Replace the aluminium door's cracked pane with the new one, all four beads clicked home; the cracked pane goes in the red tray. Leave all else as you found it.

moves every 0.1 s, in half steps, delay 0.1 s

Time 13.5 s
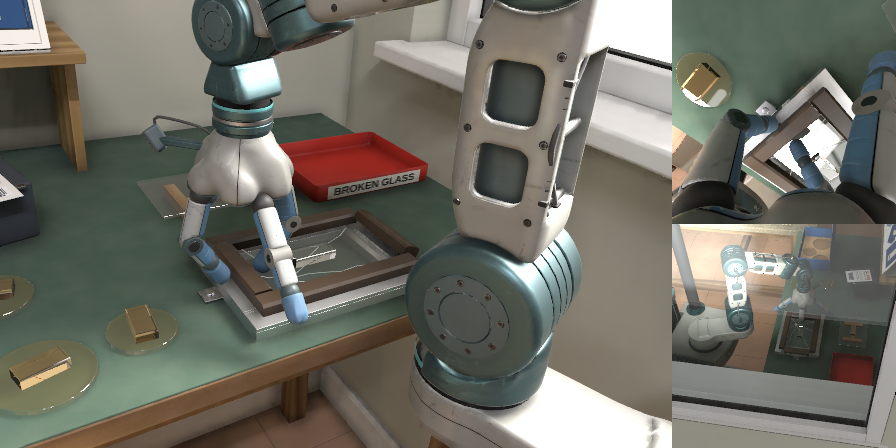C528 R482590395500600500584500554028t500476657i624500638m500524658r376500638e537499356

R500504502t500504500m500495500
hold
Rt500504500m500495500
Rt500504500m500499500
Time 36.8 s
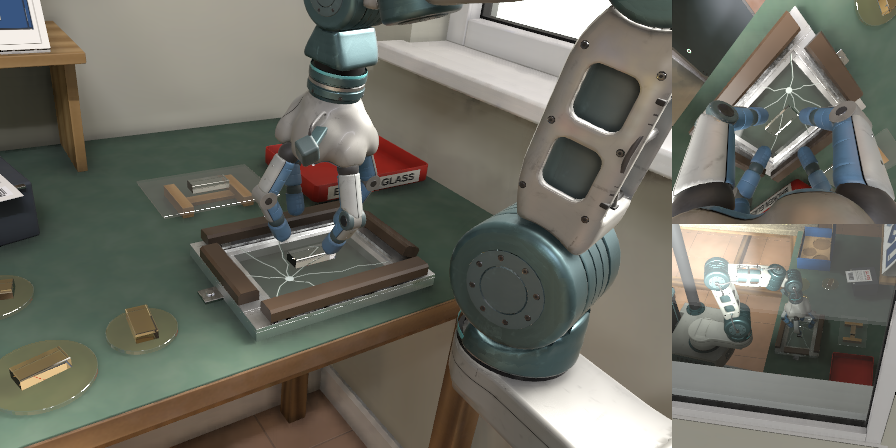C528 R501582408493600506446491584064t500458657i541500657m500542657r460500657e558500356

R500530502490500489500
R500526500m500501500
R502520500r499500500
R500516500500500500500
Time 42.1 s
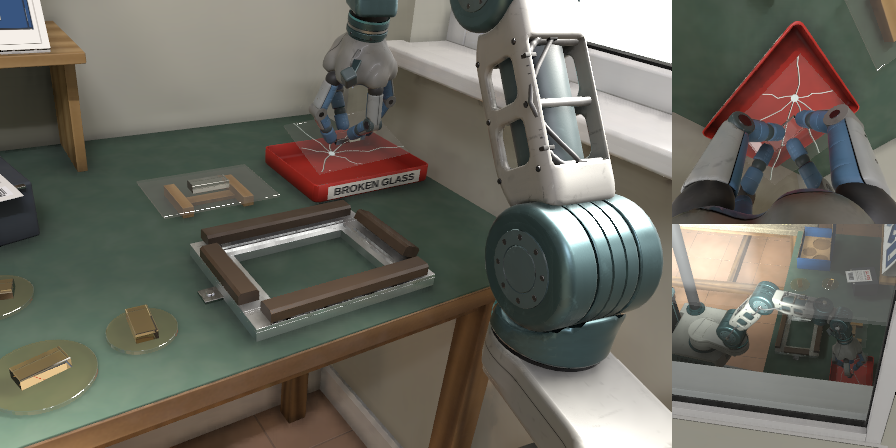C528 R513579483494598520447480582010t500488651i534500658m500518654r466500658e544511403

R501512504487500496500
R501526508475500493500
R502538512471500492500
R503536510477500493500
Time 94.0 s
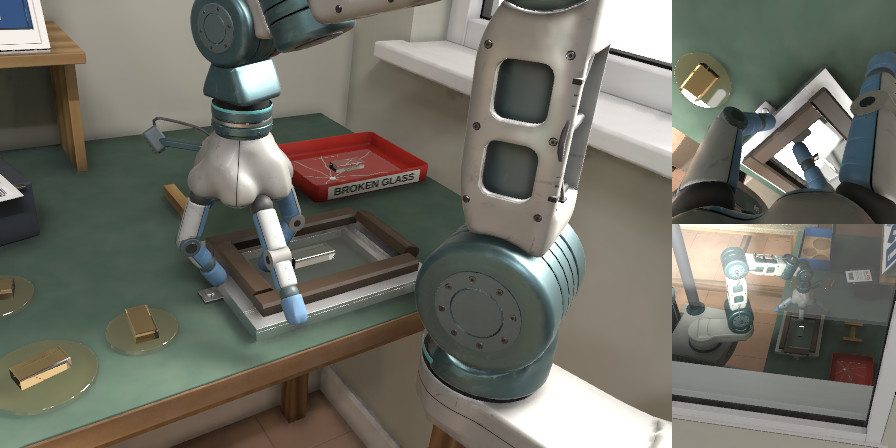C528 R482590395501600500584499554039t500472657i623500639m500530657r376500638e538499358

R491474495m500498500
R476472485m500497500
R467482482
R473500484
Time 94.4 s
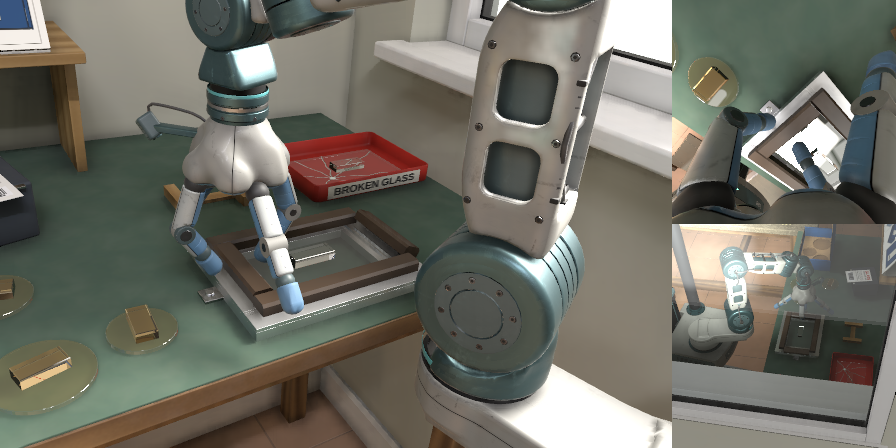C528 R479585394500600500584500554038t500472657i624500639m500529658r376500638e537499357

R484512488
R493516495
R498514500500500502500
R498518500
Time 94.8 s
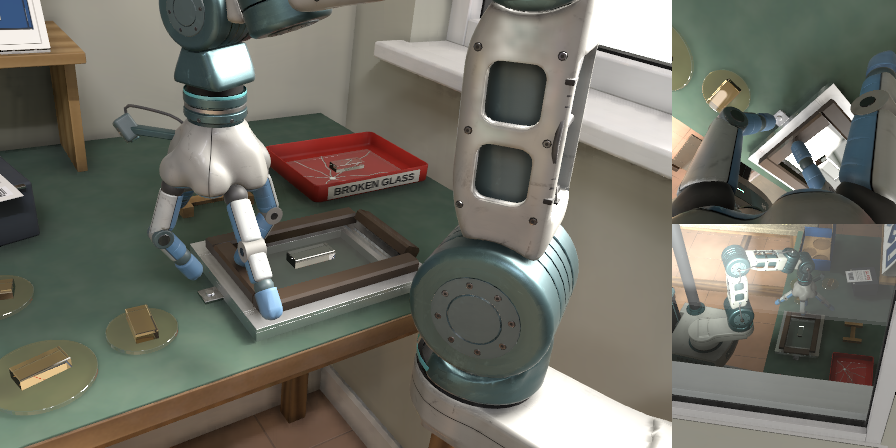C528 R477587392501600500584499554037t500472657i624500639m500528657r376500638e535499357

R498518498m500501501
hold
Rm500502502
hold
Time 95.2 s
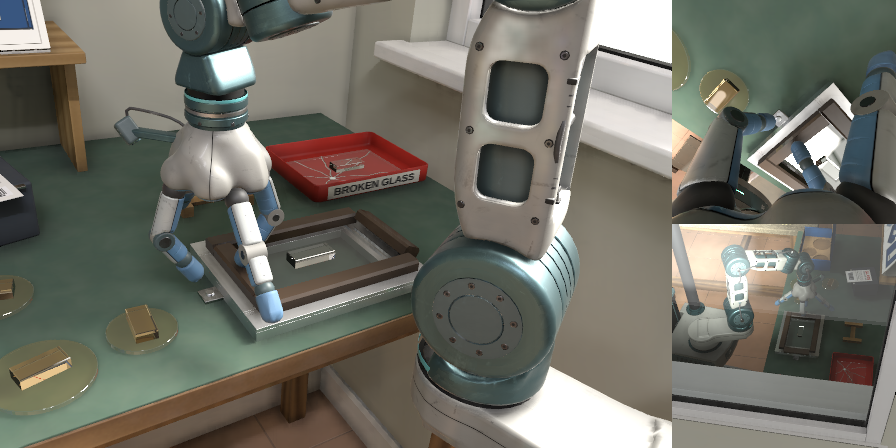C528 R477587392501600501584499554036t500472657i624500639m500527656r376500638e535499357

hold
R498506500m500502503
R498496500499500504500
R500482500504500512500e533498493
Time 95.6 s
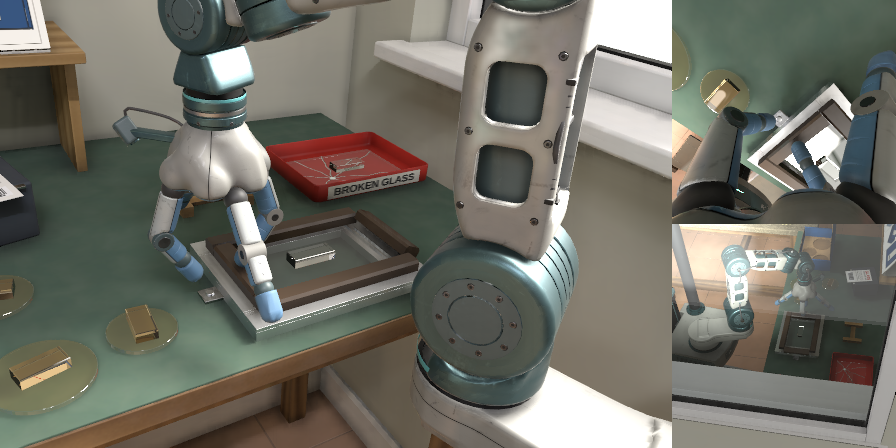C528 R476587392501600501584499554038t500472657i624500639m500529658r376500638e536499357

R504466501509500519500
R513456504514500526500m500499499
R519454507518500530500
R533456516520500525500
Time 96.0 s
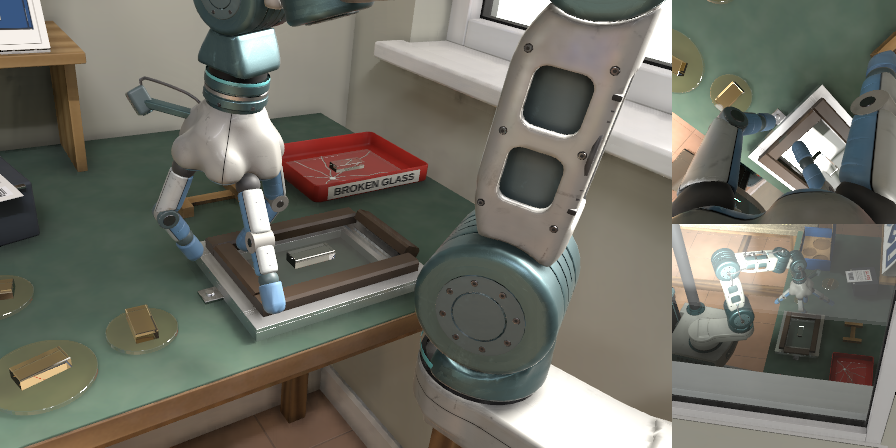C528 R478579393484598510584508554037t500472657i624500639m500529658r376500638e550500351

R546458526519500520500
R562468540515500508500
R578476550512502496500
R586486554508504489500
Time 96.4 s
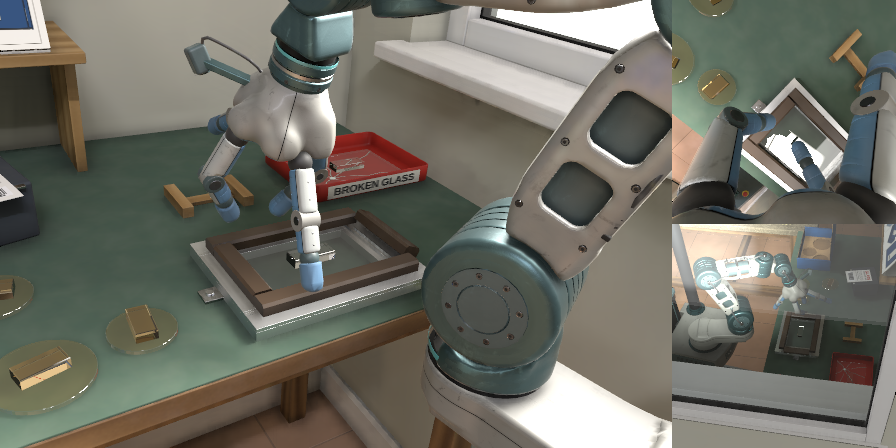C528 R490571401476595522583508555037t500472657i624500639m500528658r376500638e564504345

R588496554508504487500
R589500556508502487500
R589504556506502487500
R588510554506502487500
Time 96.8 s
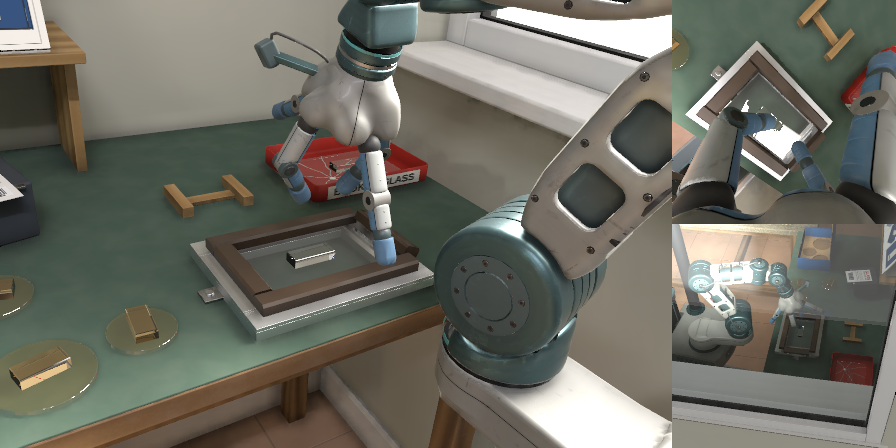C528 R509571413484595527584498554037t500472657i624500639m500528658r376500638e568505342

R582518551504502485500
R567528543494502487500
R549538535482502486500
R530540524474502490500
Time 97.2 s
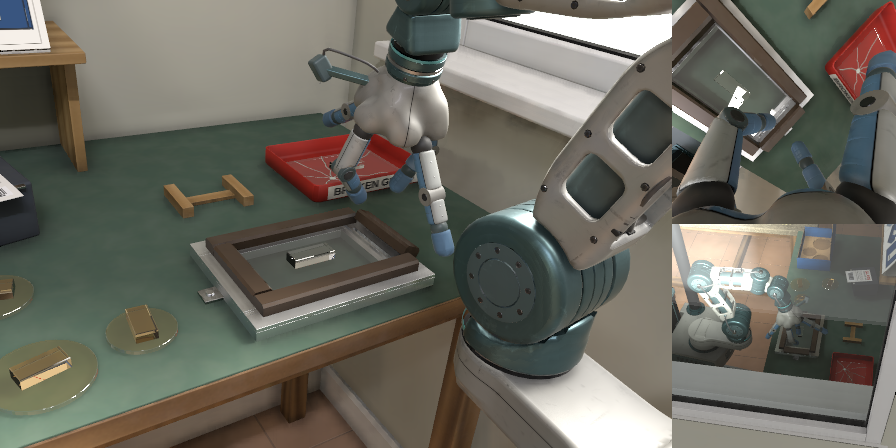C528 R522575421492596525584493553037t500472657i624500639m500528658r376500638e567504344

R514536512475502491500
R505522503483500496500
R502508500494500499500
hold
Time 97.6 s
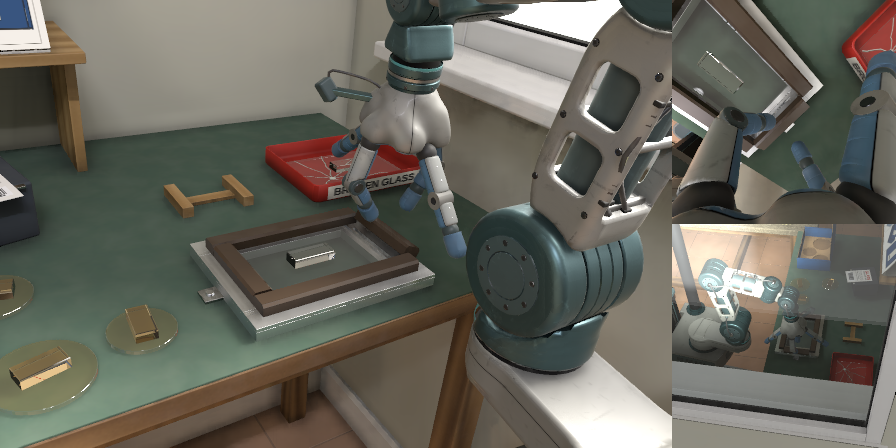C528 R525582423498599511584496554037t500472657i624500639m500528658r376500638e561500355

hold
hold
R498516500488500498500t500502499m500496498
R498532502477500495500t500507498i498500502m500489496r502500502
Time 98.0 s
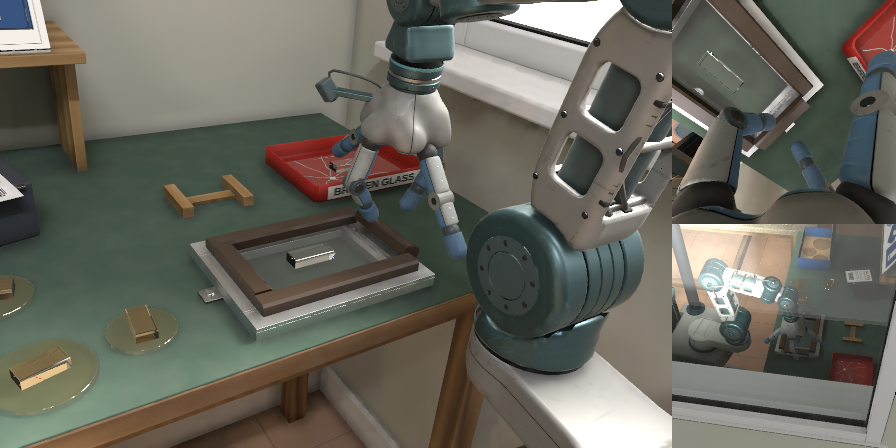C528 R525582423498599510584497554037t500472657i624500639m500528658r376500638e561500355

R499536504483500496500t500503499i500500499m500495498r501500500
R500528500494500499500t500506497i498500502m500490496r502500502
R502520498t500498501i501500499m500505502r499500499
R500516502t500497502
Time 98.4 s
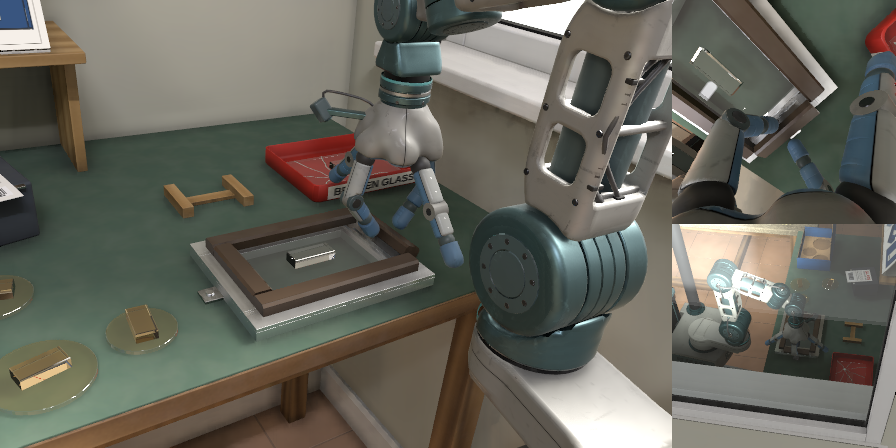C528 R525589423500600500584500554022t500478655i622500640m500519654r378500640e557499363

R500510500
Ri501500499r499500499
Rm500501501
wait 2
Rt500505500m500495500
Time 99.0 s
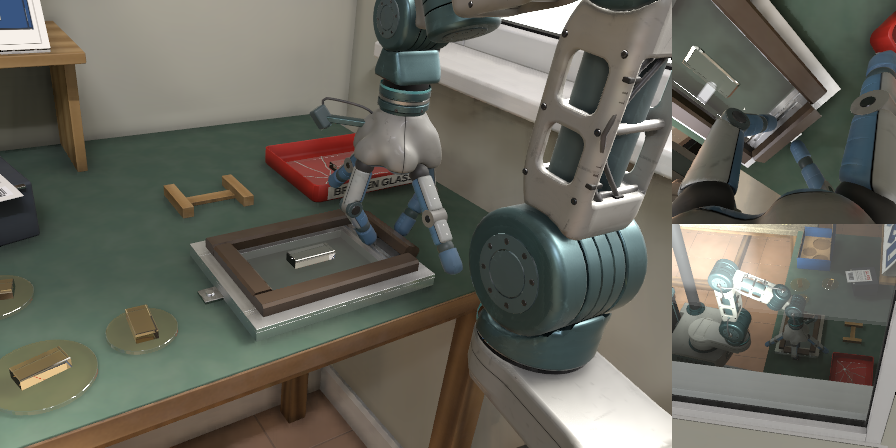C528 R525590423500600500584500554033t500474657i624500638m500526658r376500638e557499364

hold
Rt500505500m500495500
Rt500505500m500495500
Rt500501499m500498499
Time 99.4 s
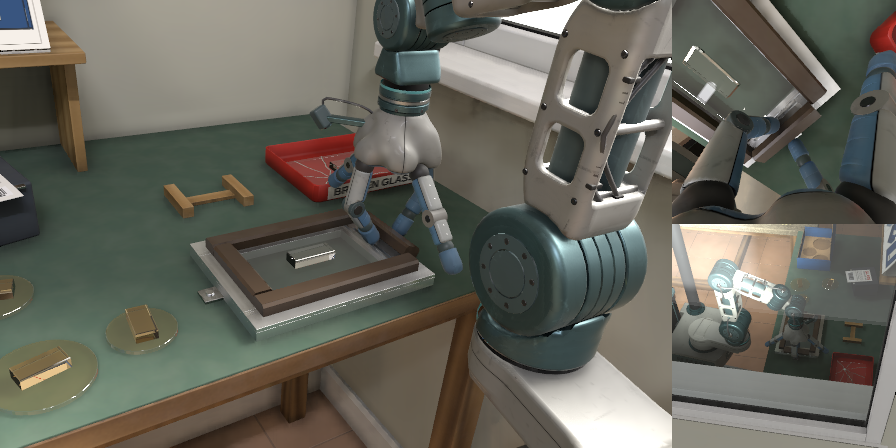C528 R525590423500600500584500554023t500479658i624500638m500522658r376500638e557499364

Rt500504497i499500501m500493496r501500501
Rt500508495i496500504m500487493r504500504
Rt500510495i493500506m500485492r507500506
Rt500509496i493500506m500486493r507500506
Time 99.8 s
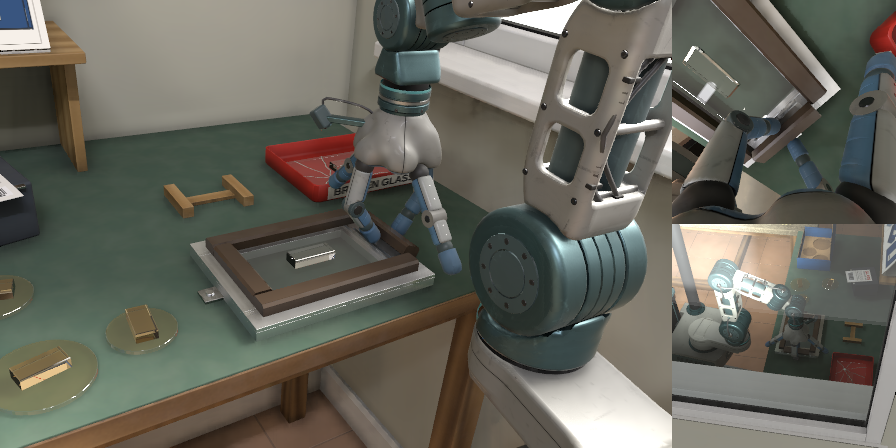C528 R525590423500600500584500554021t500480656i622500640m500520657r378500640e557499364

Ri493500506r507500506
Ri493500505r507500505
Ri494500505r506500504
Ri495500504r505500504
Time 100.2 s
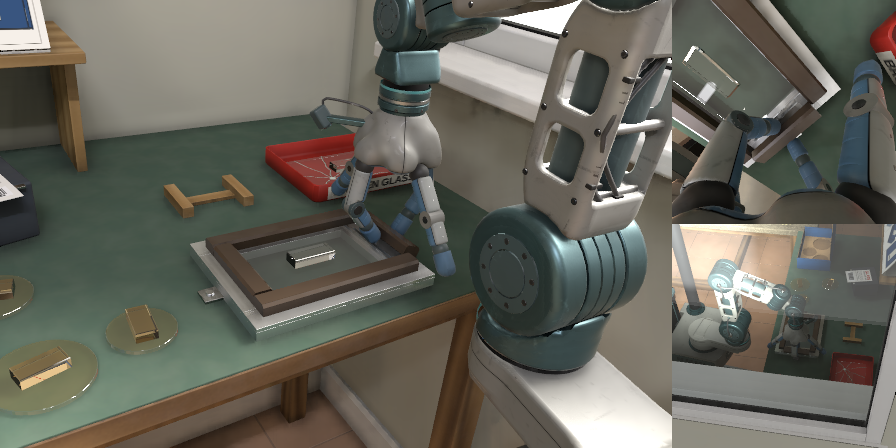C528 R525590423500600500584500554020t500481656i612500648m500520657r388500648e557499364

Ri495500504r507500504
R498500498i498500501r506500504
R495500497r503500502
R491500495r504500502
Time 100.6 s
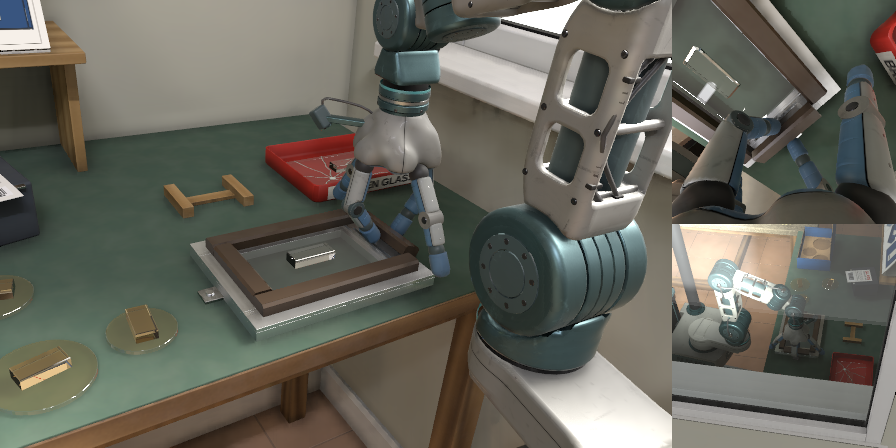C528 R525590423500600500584500554020t500481656i608500651m500520657r394500652e557499364

R489500493r502500501
R489500493
R489498493r502500501
R491500495
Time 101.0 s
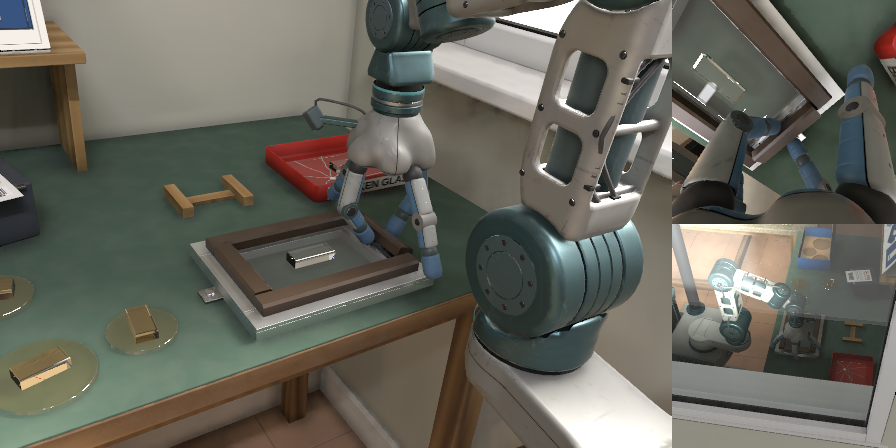C528 R522590421500600500584500554020t500481656i609500651m500520657r397500653e556499363

R495500497
R498500498
Rr502500501
hold
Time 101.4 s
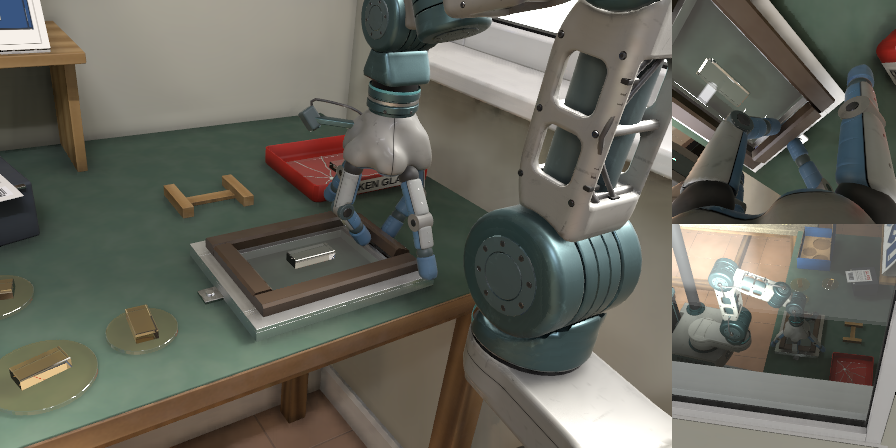C528 R521590421500600500584500554020t500481656i609500651m500520657r398500654e556499363

hold
Rt500504498m500493497
Rt500499500m500499500r499500500
Rt500498500m500502500
Rt500496500m500504500
Rt500495500i504500497m500506500r494500496
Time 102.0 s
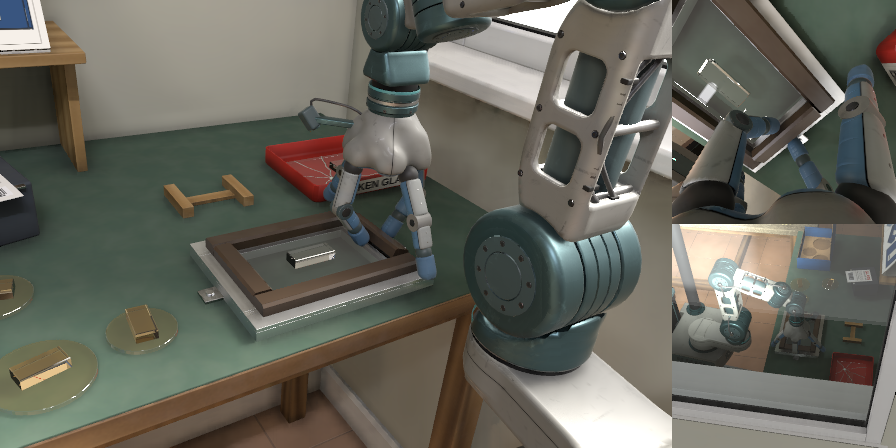C528 R521590421500600500584500554023t500479657i609500651m500521657r398500655e556499363

Rt500495500i507500495m500506500r487500491
Rr488500492
Rt500498501i506500495r487500491
Ri506500495r489500491
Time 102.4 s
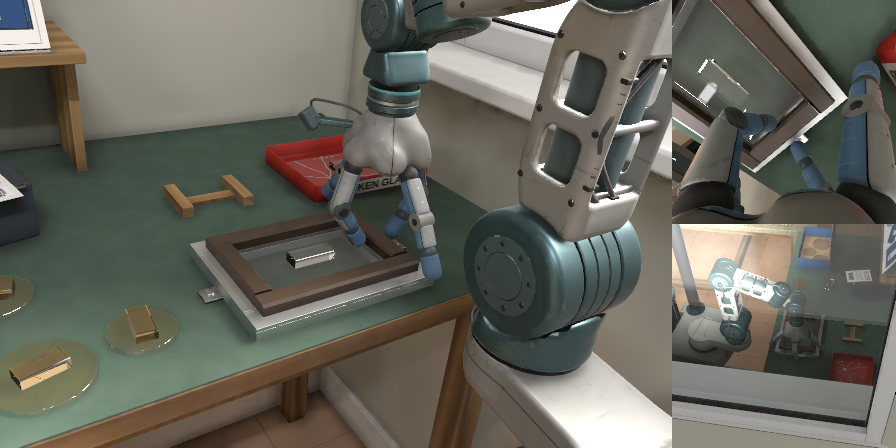C528 R521590421500600500584500554035t500473657i614500647m500527657r388500648e556499363

Ri507500494r491500493
Ri507500494
Rr497500497
hold
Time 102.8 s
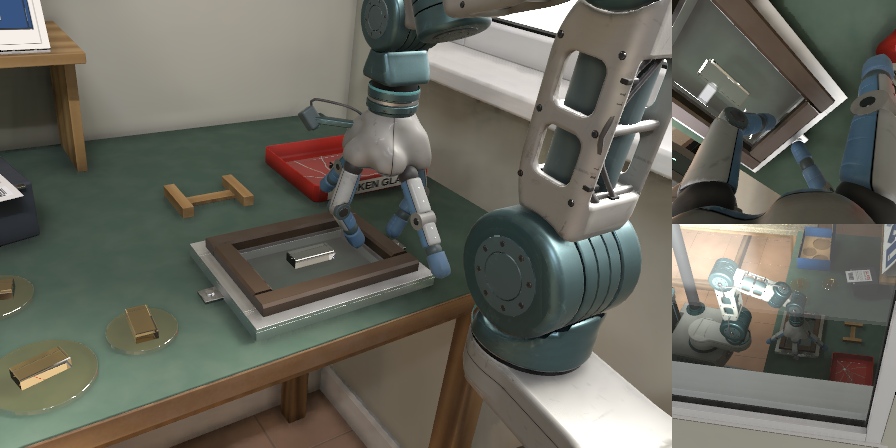C528 R521590421500600500584500554037t500472658i622500640m500528657r377500639e556499363

R500498500
R500488500
R502478502
R515474508
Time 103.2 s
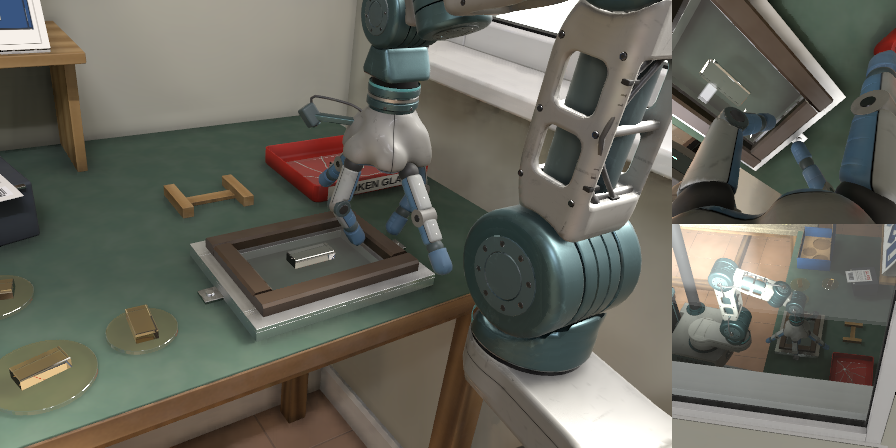C528 R521588421500600500584500554037t500472658i624500638m500528657r376500638e556499362

R527480516
R527494516m500500501
R520508511
R511514507
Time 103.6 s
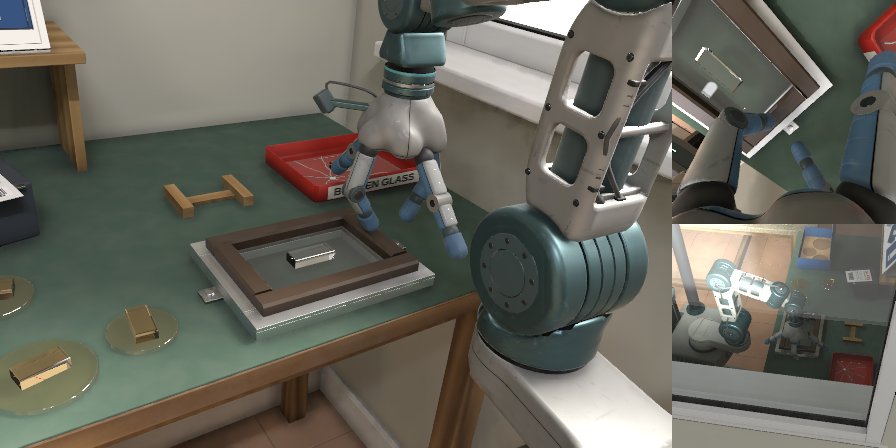C528 R526586424500600500584500554037t500472658i624500638m500528658r376500638e558499363

R505514503
R500516500
R500518500
R502518502
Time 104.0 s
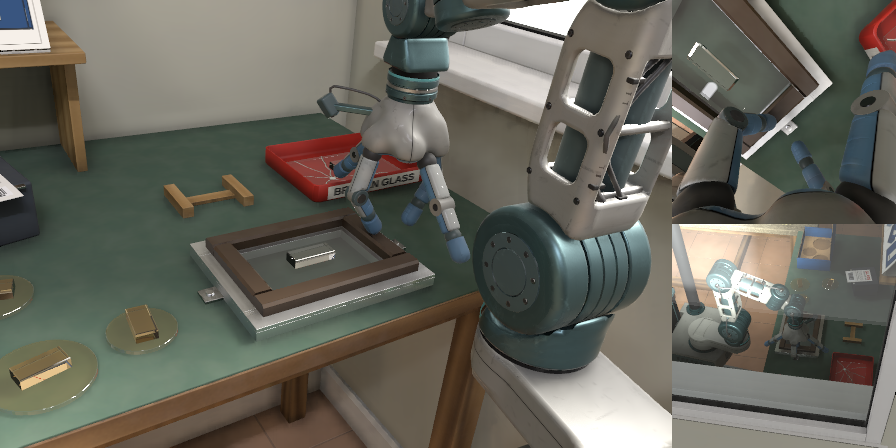C528 R526587424499600500584501554036t500473657i624500638m500528658r376500638e558499363

R502516502
hold
Rt500498502
hold
R502506502t500484502m500512500
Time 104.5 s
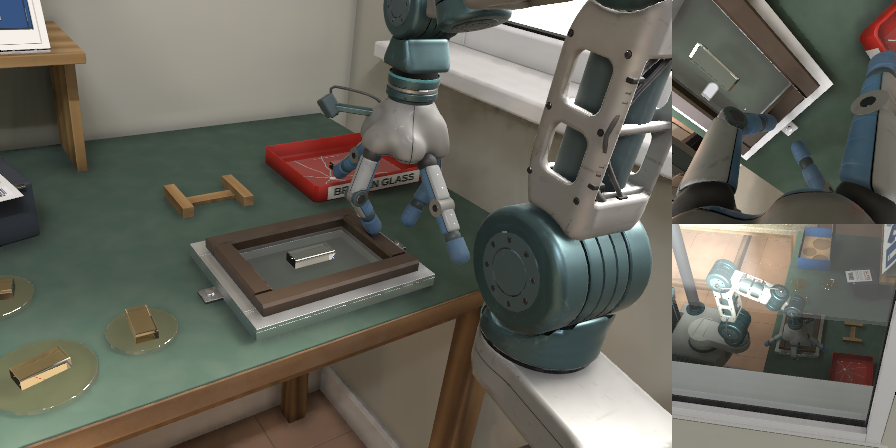C528 R526587424498600499584502554036t500473657i624500638m500528658r376500638e558499363

R502492502504502497500t500469501m500524500
R500474498512500502500t500459499m500530499e522504469
R499460494523500509500t500470497m500522499
R503454495530500514500t500493499
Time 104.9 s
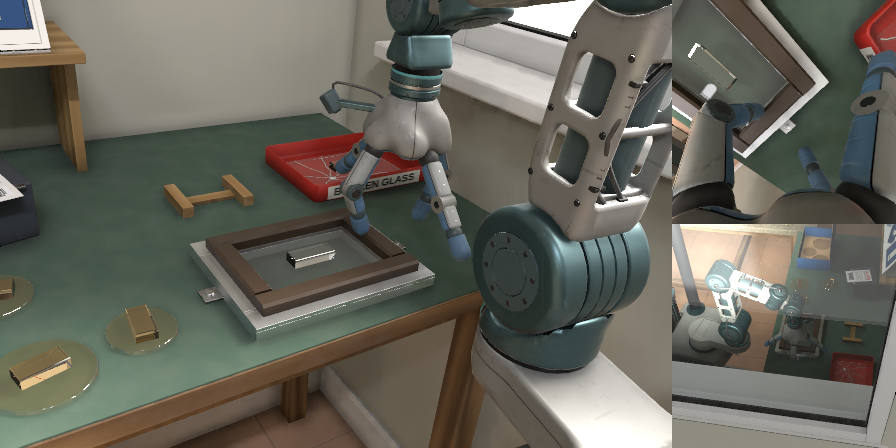C528 R527585424498600503584500554084t500445658i624500638m500548658r376500638e560499361

R503456495532500514500t500505501
R505454493526500512500
R507450491517500508500t500504501
R513440490508500503500
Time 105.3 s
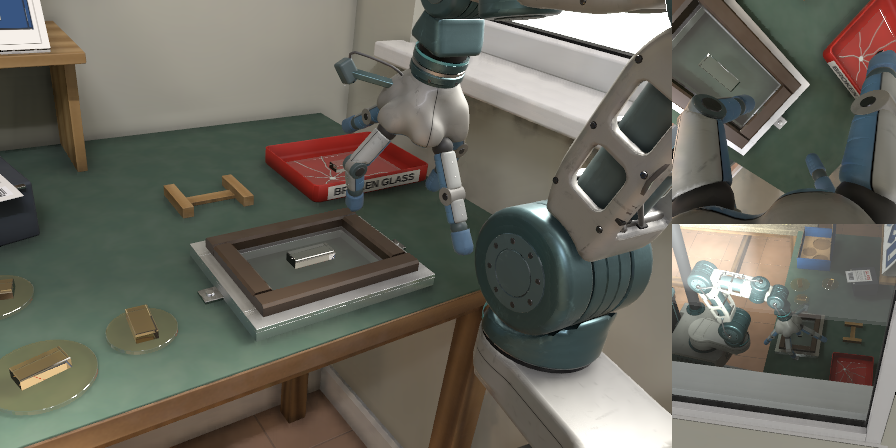C528 R527575424488596524584498554102t500438657i624500638m500559657r376500638e569504345

R518428485504500499500
R527424478
R533432473499500496500
R531446473
